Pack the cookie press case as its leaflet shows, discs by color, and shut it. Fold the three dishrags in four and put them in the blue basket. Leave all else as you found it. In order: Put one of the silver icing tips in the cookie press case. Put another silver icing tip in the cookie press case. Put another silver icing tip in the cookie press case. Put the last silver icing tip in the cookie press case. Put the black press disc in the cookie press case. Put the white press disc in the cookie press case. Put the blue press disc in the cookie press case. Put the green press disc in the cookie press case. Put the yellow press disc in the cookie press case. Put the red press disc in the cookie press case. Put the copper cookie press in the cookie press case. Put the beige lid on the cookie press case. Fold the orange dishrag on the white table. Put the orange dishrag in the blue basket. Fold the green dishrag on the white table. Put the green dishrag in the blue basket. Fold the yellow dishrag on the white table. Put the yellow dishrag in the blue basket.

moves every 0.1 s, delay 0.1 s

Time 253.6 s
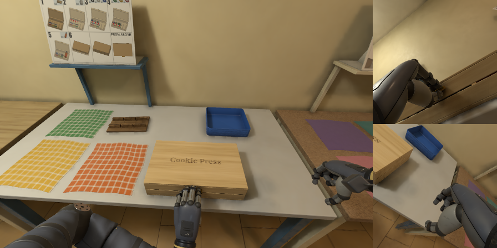C538 R594604310500600499502501600027t515518624i515576625m506544575r490540566l478539559e636541219 L507625320516525595498597475002t515468624i521452625m504451625r488450621l473451609e425614291 E501538

L500503499e497506493
L500503499501500500500t504481493i499509496e497506492
L500500500500500500500e501499502
L500499500
hold
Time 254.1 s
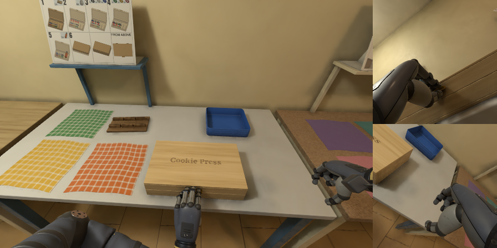C538 R594604311500600499502501600027t515518624i515576625m506544575r490540566l478539559e636541219 L507625320516523596499597477002t515468624i520452625m504450625r487450621l473451609e425615290 E501538

hold
hold
hold
L500500499501500500500t502488496i500505498m500501500
Lt500497499i500501500m500501500e498503496
Lt500501500i500499501m500499500r500499500l500499500
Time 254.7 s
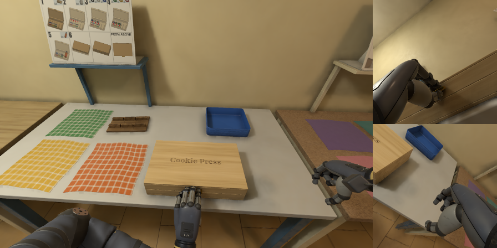C538 R594604311500600499502501600027t515518624i515576625m506544575r490540566l478539559e636541219 L507625320516523596499597477003t515469624i521452625m504451625r488450621l473451609e425615289 E501538

Lt500502500i500497501m500497500r500497500l500497500
L500501499t500503500i500496501m500496500r500495500l500496500
Lt500504500i500493501m500493500r500492500l500493500
Lt500508500i500480499m500486500r500486501l499485500
Lt500504500i500478498m500487500r500489501l499488500
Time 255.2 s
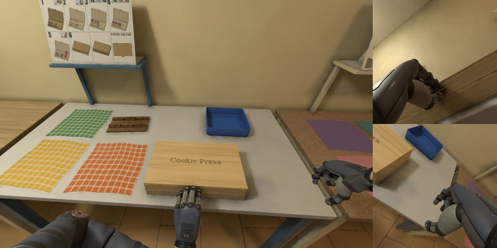C538 R594604311500600499502501600027t515518624i515576625m506544575r490540566l478539559e636541219 L507625320516523596499597477016t515474624i520446627m504442625r488441621l473442609e424616289 E501538

Lt500499500i500481498r500492501l500492500
Li501490498m500495501l500495500
Li501501501m499495502e498501497
L500499499i500505501l500497500
L499500497m499494502e496505493
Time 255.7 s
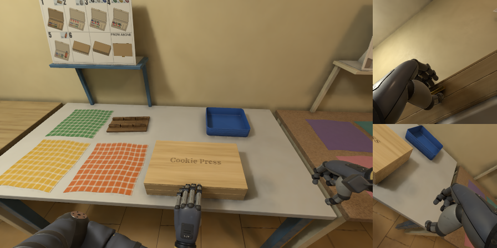C538 R594604311500600499502501600027t515518624i515576625m506544575r490540566l478539559e635541219 L507625320516523596499597477027t515474624i521429625m504435624r487433622l472432609e424616288 E501538

L499500493m500497501e495507490
L499499489i500501500m500501499e495508488
L499498487e495510485
L499495487498499499500e495512482
R500500500 L500488491494496496500m500501500e500513479
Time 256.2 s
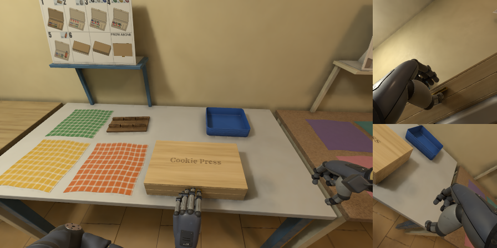C538 R594604311500600499502501600027t515518624i515576625m506544575r490540566l478539559e636541219 L507624314515524596499597476026t515474624i521433625m504432625r487433622l472431609e422621280 E501538

R498500501 L500482497490493495500e504513479
R494499503 L498480504487495497500e501509485
R488497505 L496479509485499499500
R481494509 L493477515484502501500
R475493512 L491477520484504502500
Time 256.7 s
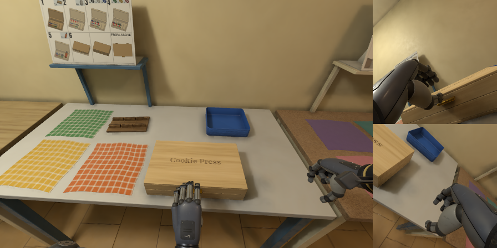C538 R588603313500600500502501600027t515518624i515576625m506544575r490540566l478539559e637546225 L505614317512547587505588452026t515474624i521433625m504433625r487433622l472431609e421624275 E501538

R469493514 L489482522485505503500
R465492515 L488485522485505503500
R464493514 L485486524484504503500e483481518
R463495513 L483487526484504503500e481477519
R462496512 L482488526484505503500e480476517
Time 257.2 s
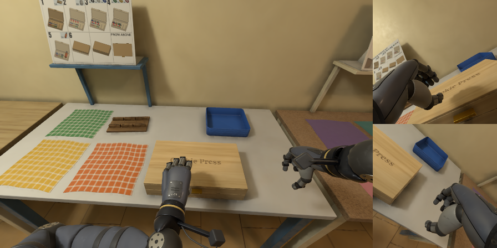C538 R570599320499600499502501600027t515518624i515576625m506544575r490540566l478539559e636564250 L498606329515572568495569428026t515474624i521433625m504433625r487433622l472431609e412615284 E501538

R461497510501501500500 L481489525484505503500e479476514
R461499509501501501500 L479490521484504503500e479475512
R461501508 L477492515484504503500
R461502507500500501500 L476494510485505504500
R460502506 L474496507485505504500
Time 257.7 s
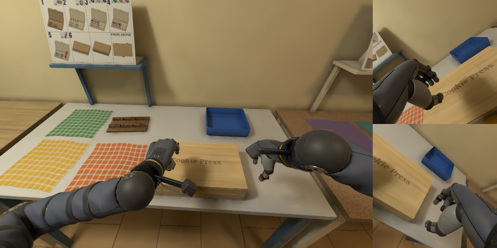C538 R548599325498600500503500600027t515518624i515576625m506544575r490540566l478539559e622577277 L486602339514590542484544412026t515474624i521433625m504433625r487433622l472431609e400601289 E501538

R460501506500501501500e467509539 L473497504484505504500
R461502506 L472497504484505505500
R461502506500500502500e467500531 L472497504484505505500
R463502506e473491527 L474498504485505504500
R468501505500500501500e477487523 L477498503487505503500
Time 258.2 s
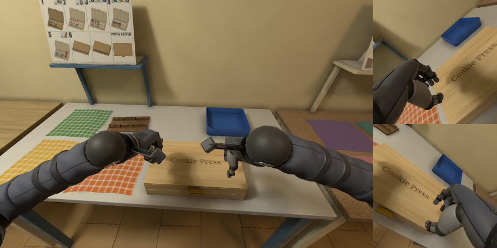C538 R527600329496600500504500600027t515518624i515576625m506544575r490540566l478539559e604578296 L471601340509599513473515405026t515474624i521433625m504433625r487433622l472431609e389590288 E501538

R473501504e479487519 L481498502489504503500
R479500503500501501500e484490514 L486499502492503503500
R487500502e491494508 L491499501495502502500
R494500501e496496504 L496500500497500501500
hold
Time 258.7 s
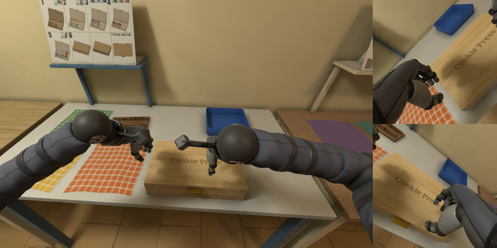C538 R517601330495600500505500600027t515518624i515576625m506544575r490540566l478539559e596573303 L464601340506600499468501405026t515474624i521433625m504433625r487433622l472431609e386586287 E501538

L501500500500500500500
hold
B500500501
B500500506
B500500514
B500500523
